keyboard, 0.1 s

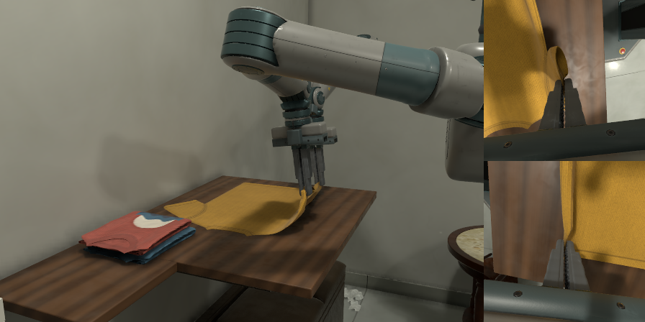R 240 361 1391, 13 99 -6, -89 14 43, 4. L 157 309 1106, 12 99 -6, 90 -14 -42, 4. Base. Camera 403, 0 21 98, 100 1 0

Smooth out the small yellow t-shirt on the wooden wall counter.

R> a3 r2 w1 l1 x2 L> a9 r6 w4 l1 x1
